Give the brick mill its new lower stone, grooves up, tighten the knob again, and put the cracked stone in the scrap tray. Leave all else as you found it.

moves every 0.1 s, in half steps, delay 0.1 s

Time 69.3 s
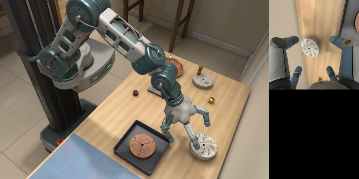C547 R564667353549585481486529595122t500430658i571500658m500571657r429500658e476574389

hold
hold
hold
R500500500
hold
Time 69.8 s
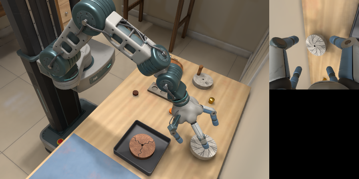C547 R567667353551583480487531594122t500430658i571500658m500571657r429500658e477575389

hold
hold
R500502500
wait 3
R513506494504500510500
R528514489510500523500
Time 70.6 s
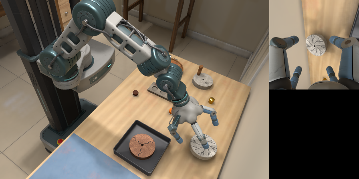C547 R568667353549585480487530595122t500430658i571500658m500571657r429500658e479575388

R538522486513500536500
R538522486515500545500
R535524488518500548500
R533530490518500548500
R525544492514500541500
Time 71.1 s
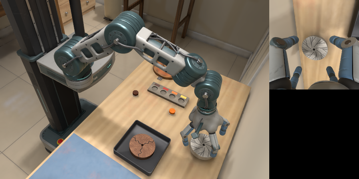C547 R576674349514599495479508597122t500429658i571500658m500571657r429500658e505590383

R516556497511500531500
R507554499506500516500
R502544499
R499524498
hold
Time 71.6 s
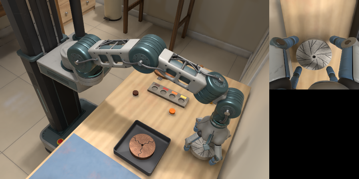C547 R578686349499600501478499598122t500430658i571500658m500571657r429500658e517603381

hold
hold
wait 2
Rt500505500i495500500m500495500r505500500
hold
Rt500505500m500495500r505500500
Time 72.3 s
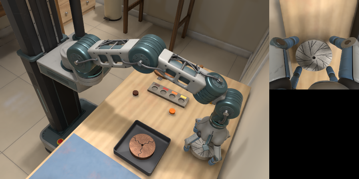C547 R578686349500600500478500598115t500433658i568500658m500568657r432500658e517602381

Rt500505500i495500500m500495500r505500500
Rt500505500i495500500m500495500r505500500
Rt500505500i495500500m500495500r505500500
Rt500505500i495500500m500495500r505500500
Rt500499500i495500500m500495500r505500500
Rt500499500i495500500m500495500r505500500
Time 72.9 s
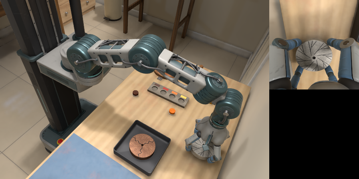C547 R578686349500600500478500598102t500438658i560500658m500560657r440500658e517602381

Rt500508499i489500499m500489499r511500499
Rt500525496i465500493m500466493r535500493
Rt500538490i446500481m500446481r554500481
R500496500t500541488i441500476m500441476r559500476
R500474503
R499446508
R495418534
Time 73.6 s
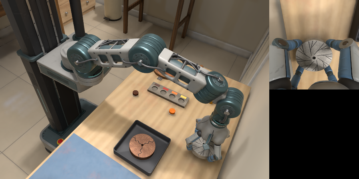C547 R578681349500600500478500598096t500442657i558500657m500557657r443500657e516600382

R489406563
R484416594
R478436615e458434552
R476456627e459446554
R475468630
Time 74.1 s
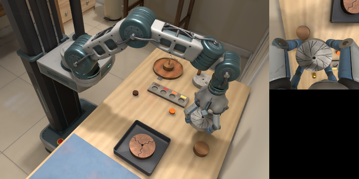C547 R574663374500600499478501598096t500442657i558500657m500557657r443500657e506583394

R477478634
R477484634
R477490634
R475494636
R475496636
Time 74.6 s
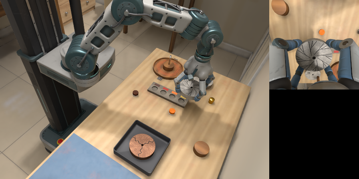C547 R568660409500600500478500598096t500442657i558500657m500557657r443500657e499574409

R477496634
R475498633
R477500634
R475502633
R475502633e506504553
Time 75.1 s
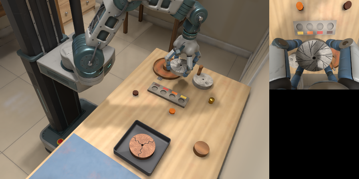C547 R562660444500600500478500598096t500442657i558500657m500557657r443500657e498571423

R476506627e508510552
R478510618
R484518588
R489522555
R496514522
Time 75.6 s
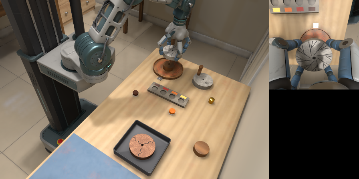C547 R557665470500600500478500598096t500442657i558500657m500557657r443500657e501573435

hold
Ri441501476r558501476
Ri441501476r558501476
R499498498i441501476r558501476
R499502498i442501476r558501476
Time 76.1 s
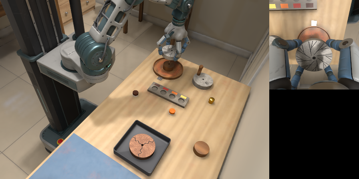C547 R557666471500600500478500598096t500442657i558500657m500557657r443500657e501574435

R500510497i442501476r558501476
R500520497i442502476r558502476
R500530497i442502476r558502476
R499540498i442502476r558502476
R499550498i442502476r558502476
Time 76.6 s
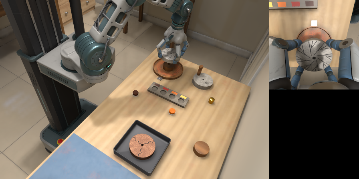C547 R558673471500600500478500598096t500442657i558500657m500557657r443500657e503576436

R499554498i442502476r558502476
R499548498i442502476r558502476
R499532498i442502476r558502476
R499512498i442502476r558502476
Ri442502476r558502476
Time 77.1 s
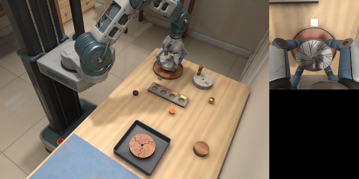C547 R557683471500600500478500598096t500442657i558500657m500557657r442500657e507579438

Ri442502476r558502476
Ri442502476r558502476
R499502498t500530493i454502485m501454485r546502485
Rt500511499i483501498m500483498r517501498
Rt500499500i501500500m500501500r499500500
Rt500497500i503500500m500503500r497500500
Rt500496500i505500500m500504500r496500500
R500500500t500488500i513500500m500512500r488500500
Rt500490501i510500500m500513500r487500500
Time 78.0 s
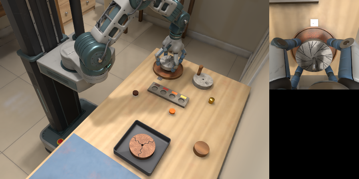C547 R557683470499600500478500598110t500435657i565500658m500564658r436500658e507579438

Ri506500500m500508500r493500500
Rt500499500m500502500
Rm500499500r501500500
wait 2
R500494500
R500474500
R502450496500504497500
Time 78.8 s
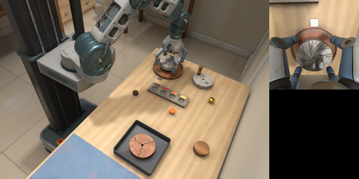C547 R557681470500600500478500598123t500429657i571500658m500571658r429500658e506578438

R518432481504514486500
R535428461509524474500
R558446439515534463500
R575470422520542456500
R584490414524544455500
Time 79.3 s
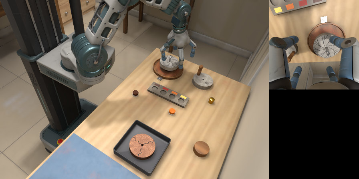C547 R569667459526596507501493600123t500429657i571500658m500571658r429500658e495571427

R582498415527540458500
R570500428524530466500e493516458
R552502444514518477500
R528502471508508488500
hold
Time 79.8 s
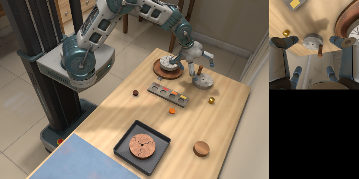C547 R586666443551585513520474594123t500429657i571500658m500571658r429500658e493573418

hold
hold
R500500500
R503502500
R514506504498500510500
R529512509496500520500
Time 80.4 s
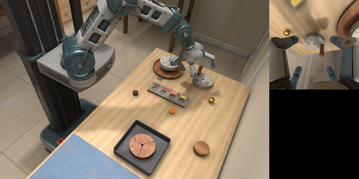C547 R587667443549586513521474594123t500429657i571500658m500571658r429500658e495574418

R543520513492500531500
R547524512487500540500
R547526512487500546500
R543532513488500545500
R535542509490502540500
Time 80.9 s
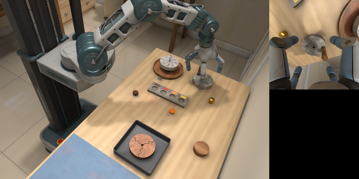C547 R597673445516599504527491596123t500429657i571500658m500571658r429500658e520586427

R528552508491502535500
R515564505494500521500
R504568502
R499556496
R499540498
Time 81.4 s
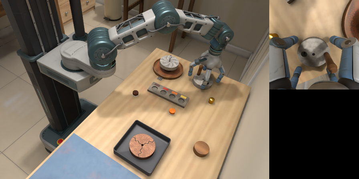C547 R601689446499600501528500596123t500429657i571500658m500571658r429500658e535600433

R500522503
hold
hold
hold
hold
Rt500506500i495500500m500495500r505500500
